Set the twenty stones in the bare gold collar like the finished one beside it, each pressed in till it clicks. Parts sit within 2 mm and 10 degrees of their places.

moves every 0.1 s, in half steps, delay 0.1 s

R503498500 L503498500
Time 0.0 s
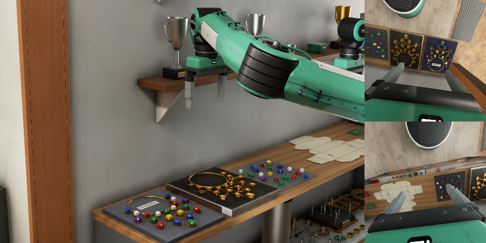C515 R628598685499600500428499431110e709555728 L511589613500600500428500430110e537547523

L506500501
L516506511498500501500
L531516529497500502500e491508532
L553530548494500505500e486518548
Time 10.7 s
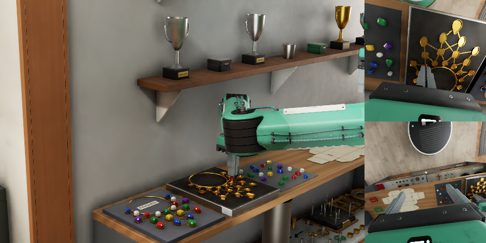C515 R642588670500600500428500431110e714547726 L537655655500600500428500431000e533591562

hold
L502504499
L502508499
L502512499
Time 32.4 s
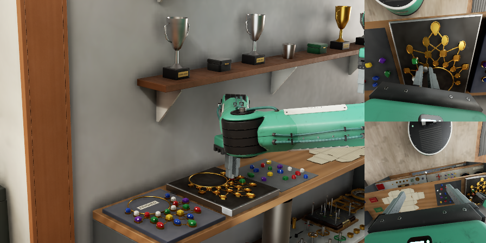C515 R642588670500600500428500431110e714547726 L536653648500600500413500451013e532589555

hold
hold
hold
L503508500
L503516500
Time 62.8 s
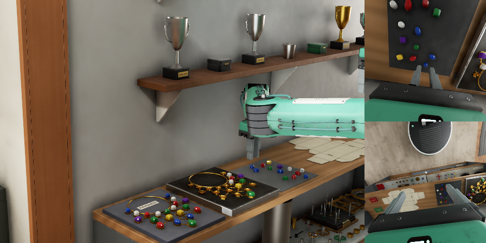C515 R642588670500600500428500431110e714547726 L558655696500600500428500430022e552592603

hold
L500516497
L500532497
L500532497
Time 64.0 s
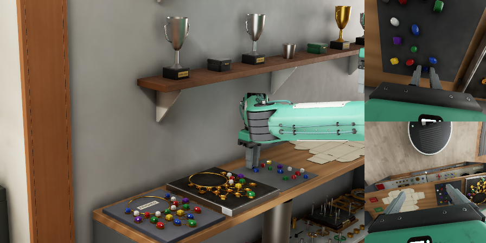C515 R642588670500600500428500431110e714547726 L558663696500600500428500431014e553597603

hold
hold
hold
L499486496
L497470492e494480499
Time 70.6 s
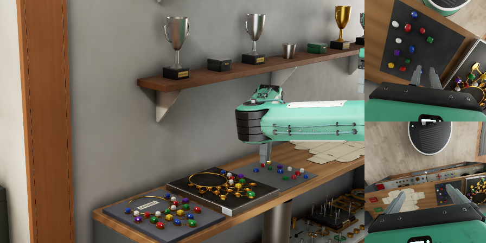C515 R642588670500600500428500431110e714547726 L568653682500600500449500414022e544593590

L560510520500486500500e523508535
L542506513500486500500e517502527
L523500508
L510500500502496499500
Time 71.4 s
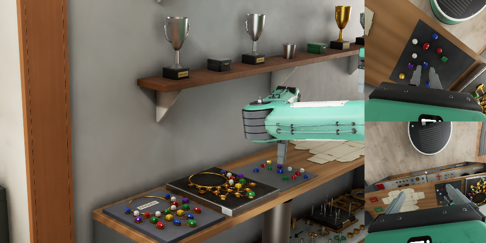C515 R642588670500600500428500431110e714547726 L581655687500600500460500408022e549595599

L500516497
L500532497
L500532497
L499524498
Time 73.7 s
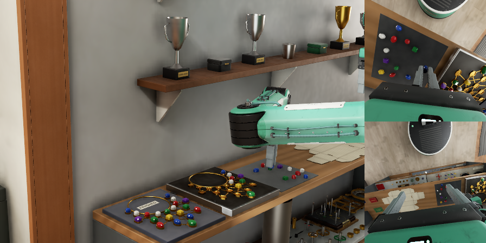C515 R642588670500600500428499431110e714547726 L567652666499600501446500416012e538592577

L449498418500514500500e478492414
L450500420498514501500
L453502423498514501500
L457506429500514500500
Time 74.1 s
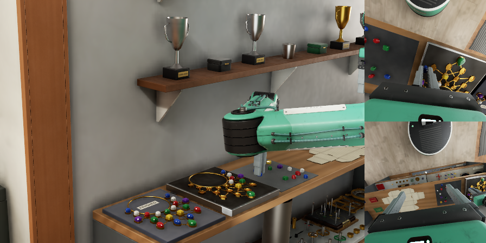C515 R642588670500600500428500431110e714547726 L556652648500600501437500422012e533590557

L467506445500514500500
L477504462500512500500
L487500480
L496498491498502501500
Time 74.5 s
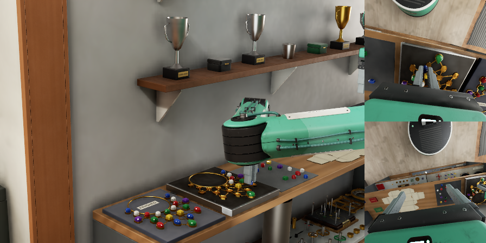C515 R642588670500600500428500431110e714547726 L548653636500600501429501429012e532590544

L500498497
hold
hold
L502508499
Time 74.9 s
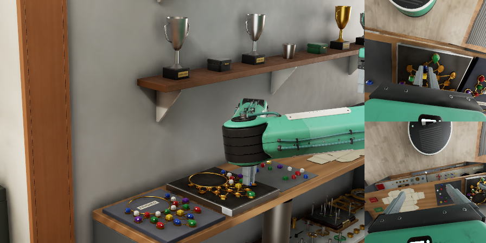C515 R642588670500600500428500431110e714547726 L547653635500600500429500430012e532590543

L502516499
L501516502
L503514500
L502508499
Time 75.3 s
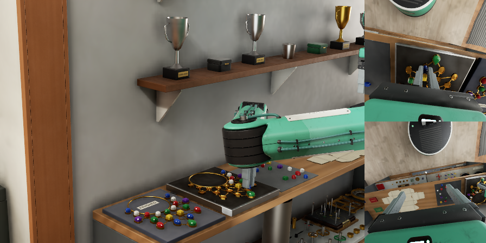C515 R642588670500600500428500431110e714547726 L547656635500600500429500430012e532591543

L502502499502500499510
L502500499502500499506
hold
hold
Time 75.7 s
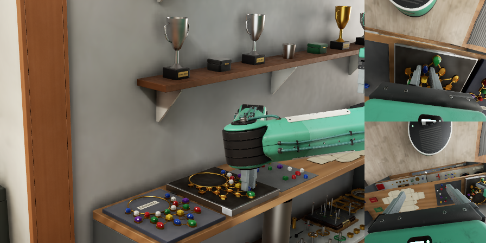C515 R642588670500600500428500431110e714547726 L547658635500600500429500430019e532592543

L502494499
L502486499
L502480499
L503484500
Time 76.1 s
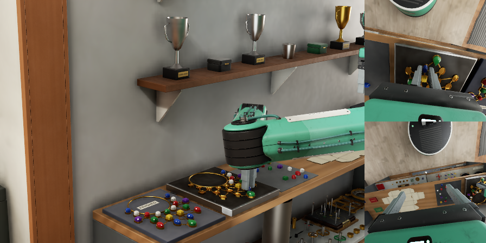C515 R642588670500600500428500431110e714547726 L547656635500600501429501430018e532592543

hold
L502496499
L502498499498500501482
hold
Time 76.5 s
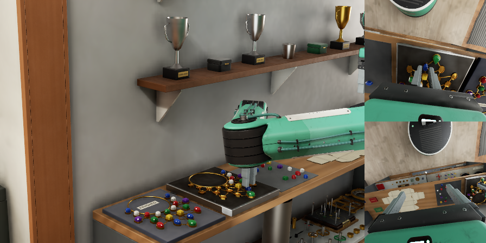C515 R642588670500600500428500431110e714547726 L547655635500600501429501430018e532591543

hold
hold
hold
L502504499e500498503
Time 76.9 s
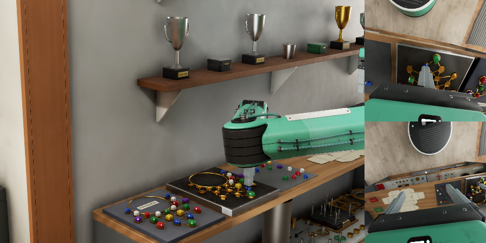C515 R642588670500600500428500431110e714547726 L547655635500600500429500430000e532591543

L502508499e500498503
L502510499
L502512499
L502516499
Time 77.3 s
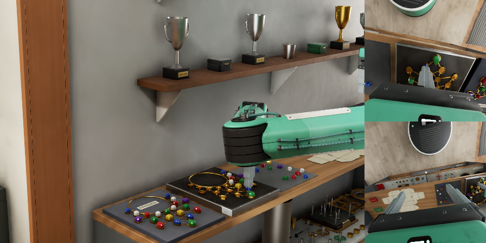C515 R642588670500600500428500431110e714547726 L547656635499600500429500430000e532591543

L500520497
hold
hold
L502508499
L502498499
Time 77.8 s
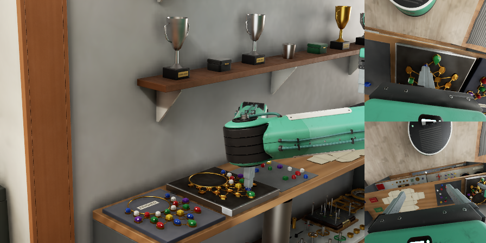C515 R642588670499600500428500431110e714548726 L547656635499600500429500430000e532591543

L502490499
L506484501502500499522
L523482518503504500500
L541486539501506502500
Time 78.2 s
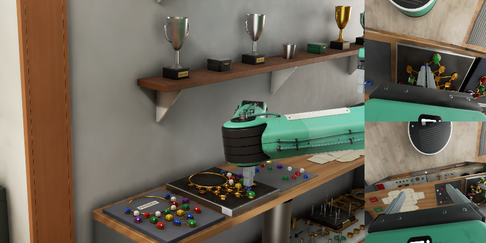C515 R642588670500600500428500431110e714548726 L547655635500600500429500430012e532590543

L557492557498506501500
L569496569500508500500e509504586
L574498572500508500500e514502592
L573498571500508500500e519506593
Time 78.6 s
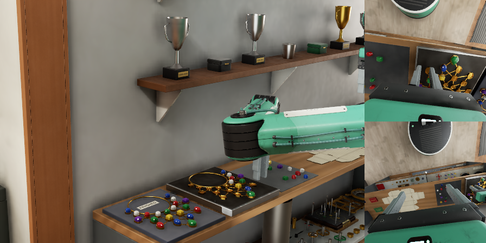C515 R642588670500600500428500431110e714547726 L559653647500600500425500434022e533591557

L573498571500508500500e525508594
L571498569500506500500e528506589
L573498571502506499500
L573500571503508500500
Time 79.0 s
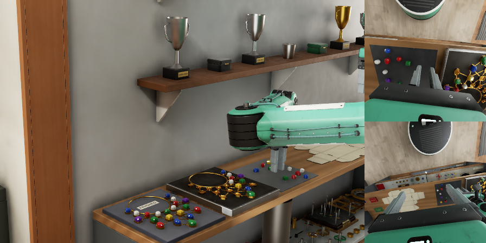C515 R642588670500600500428500431110e714547726 L575653663500600500422500438022e538592578

L567504567501508502500
L561508559500508500500
L549508546502506499500
L534506532502506499500
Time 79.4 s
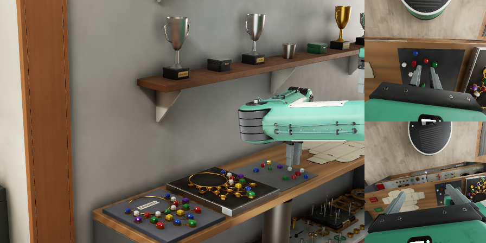C515 R642588670500600500428500431110e714547726 L590654678499600500418499443022e547594595

L518502517e515496524
L508500504e507494512
Le501500502
hold
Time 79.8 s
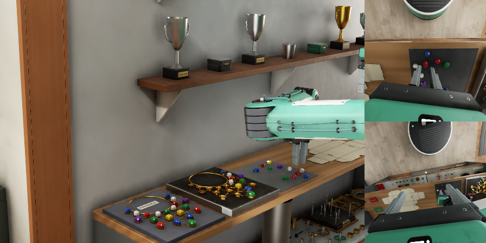C515 R642588670500600500428500431110e714547726 L595655683500600500416500445022e551594601

hold
hold
L499516498
L499532498
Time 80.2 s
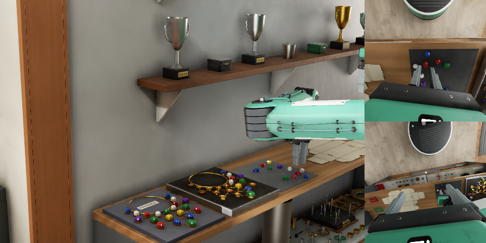C515 R642588670500600500428499431110e714547726 L595656683500600500416500445022e551594601

L500534497
L500524497
L500514497
L500506497
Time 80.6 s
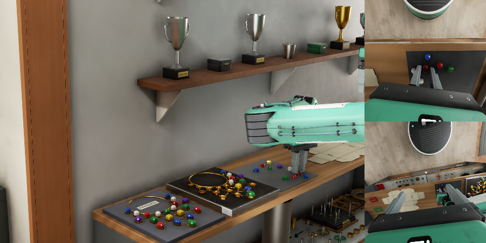C515 R642588670500600500428499431110e714547726 L595662683500600500416500445022e551598600

hold
hold
L499498498500500500478
hold
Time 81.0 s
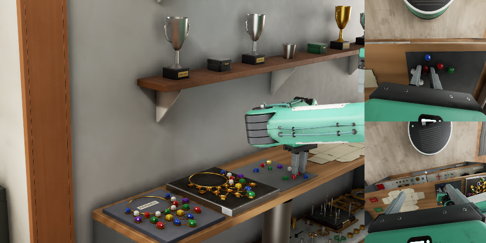C515 R642588670500600500428499431110e714547726 L595663683500600500416500445021e551599600

hold
hold
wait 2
L499482496
L494466492
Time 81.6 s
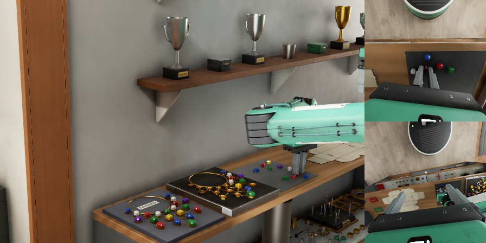C515 R642588670500600500428499431110e714547726 L595663683500600500416500445012e551599600

L481456482500496500500
L468454467500494500500
L446462451500492500500e462478446
L429476435500490500500e456482428
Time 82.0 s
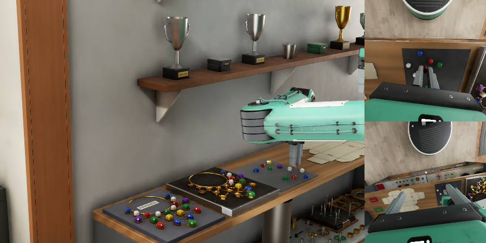C515 R642588670499600500428499431110e714547726 L589654678500600501418500443012e548595596

L425492429500492500500e458494417
L423498430500492500500e464494417
L423500430500490500500
L425498429498492501500
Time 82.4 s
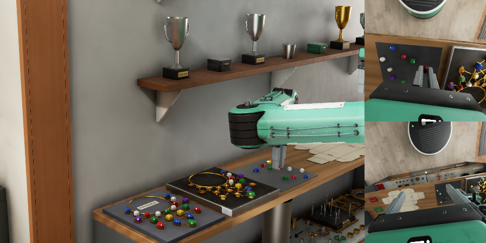C515 R642588670500600500428500431110e714548726 L572652663500600501422501437012e538592578

L428502434498492501500
L435506439500492500500
L449506451500492500500
L464502465500492500500
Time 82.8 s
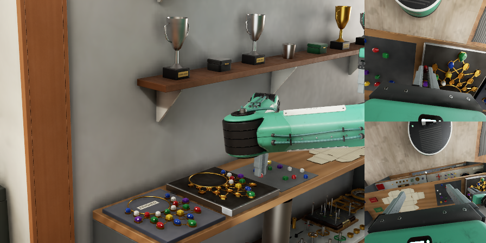C515 R642588670500600500428500431110e714548726 L556653649500600501427500432012e533592560

L481500482e497494482
L492500493
hold
hold
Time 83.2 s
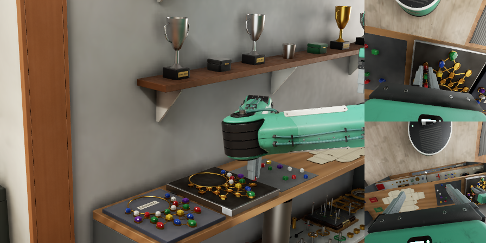C515 R642588670500600500428500431110e714547726 L552653646500600501429500430012e532591554

hold
L502506499
L503516500
L503518500
L502512499
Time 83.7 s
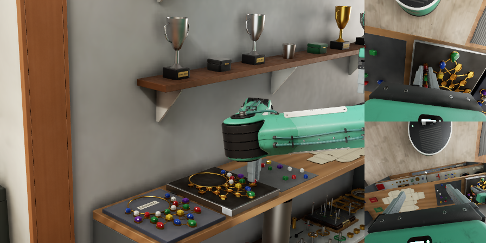C515 R642588670500600500428500431110e714547726 L552656646500600501429500430012e532592554

L502508499
L502502499500500500510
L502500499500500500506
hold
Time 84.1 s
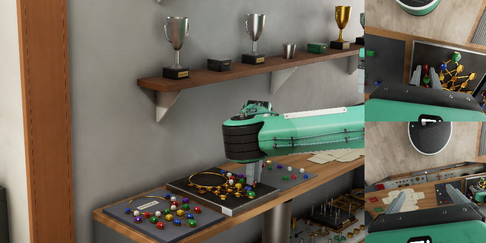C515 R642588670500600500428500431110e714547726 L552657646500600500429500430022e533593555

hold
L502494499
L502486499
L502480499
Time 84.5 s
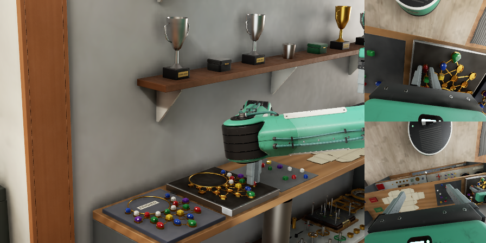C515 R642588670500600500428500431110e714547726 L552657646500600501429500430018e533593555

L502484499
L502492499
L502496499
L502498499500500500482
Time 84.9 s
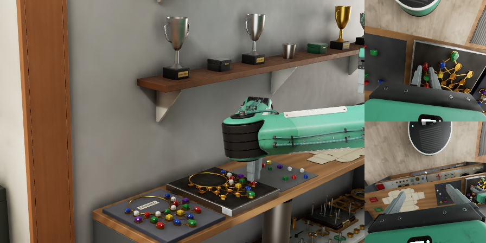C515 R642588670500600500428500431110e714547726 L552655646500600500429500430018e532592554

hold
hold
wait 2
L502502499
L502508499
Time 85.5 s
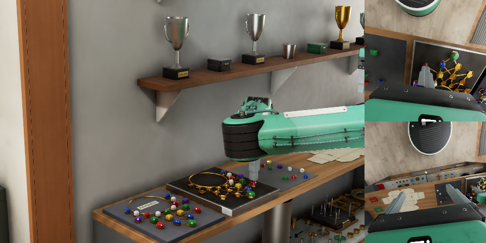C515 R642588670500600500428500431110e714547726 L552655646500600500429500430000e532592554

L502512499
L502512499
L502516499
L502520499
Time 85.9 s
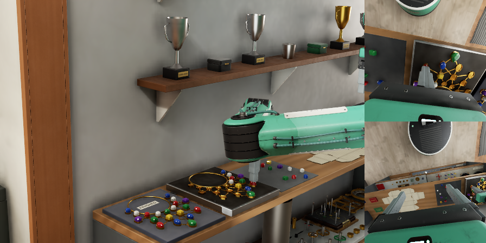C515 R642588670499600500428500431110e714547726 L552656646500600501429500430000e533592555

hold
hold
L502508499
L502498499
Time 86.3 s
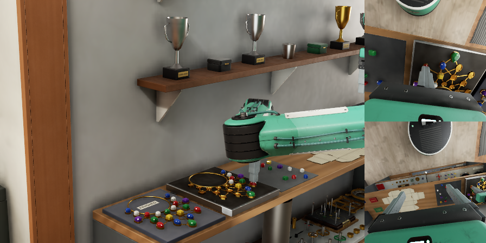C515 R642588670499600500428500431110e714548726 L552656646500600501429500430000e533593555

L502490499
L504484502501500502522
L514482522
L523486548e507494552
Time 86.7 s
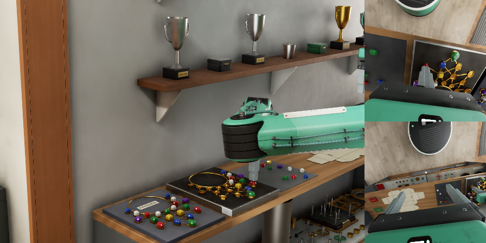C515 R642588670500600500428500431110e714548726 L552655646500600500428500430000e532592555

L530492567e513496575
L535498581e520502587
L539500583e526506588
L539498583e530504587
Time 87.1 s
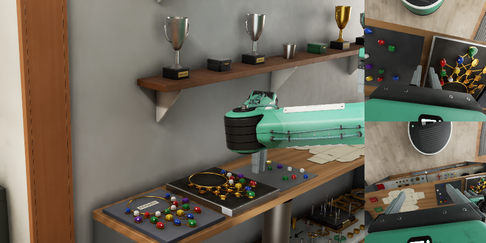C515 R642588670500600500428500431110e714547726 L558653660500600500428500430022e535591570

L539496586
L539498583
L537504580
L534510572502502499500
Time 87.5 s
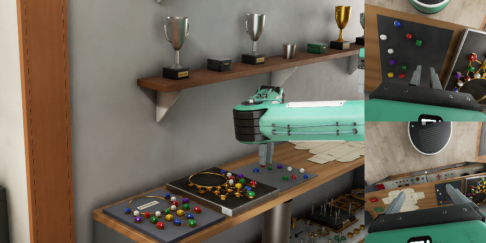C515 R642588670500600500428500431110e714547726 L567653679499600500429500430022e543592589

L526508555
L517506537
L510502520
L505500506
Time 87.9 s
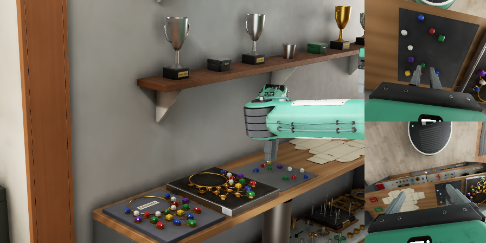C515 R642588670500600500428500431110e714547726 L573655692500600500428500431022e551594601

L500498500
hold
hold
L500516497e504504505
L499532496
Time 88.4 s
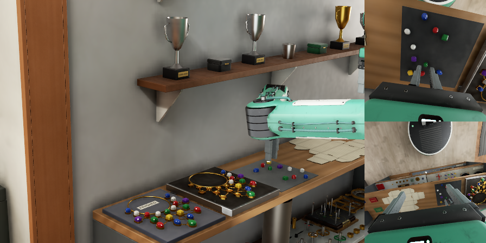C515 R642588670500600500428500431110e714547726 L573655694500600501428500431022e552594603

L499532496
L500524497
L500514497
L500506497
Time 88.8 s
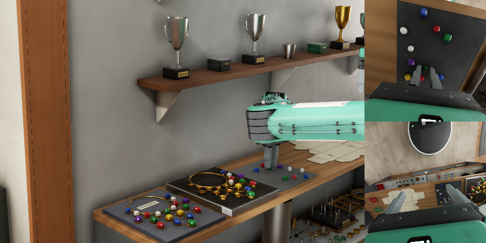C515 R642588670500600500428500431110e714547726 L573662694500600500428500431022e552597603

hold
hold
L502500499500500500478
hold
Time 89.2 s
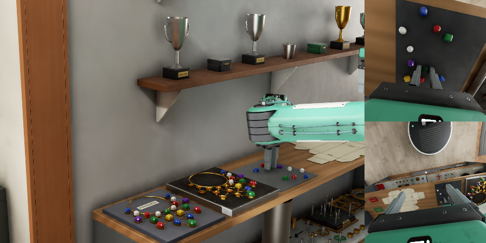C515 R642588670500600500428500431110e714547726 L573663693500600501428500431022e552597602

L500498497
hold
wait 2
L499484496
L496468491
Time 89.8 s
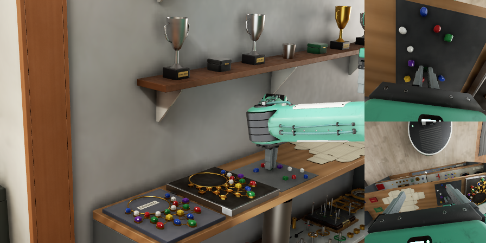C515 R642588670500600500428500431110e714547726 L573663694500600500428500431012e553597603

L484454479
L473450463
L457462442e463480450
L443478427e457484432
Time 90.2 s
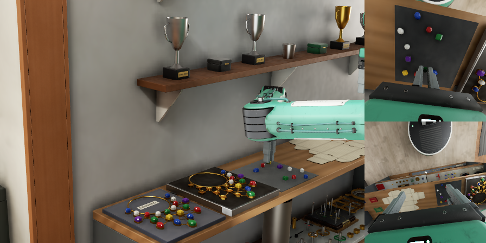C515 R642588670499600500428499431110e714547726 L570654689500600501428500431012e548593598

L438488419e458492424
L436496418e463496420
L436498418
L438498419
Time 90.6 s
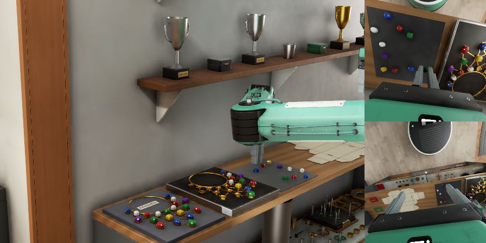C515 R642588670500600500428499431110e714547726 L556652673500600501428500431012e539591580

L438498419
L439500418
L442504421e485492426
L449506431
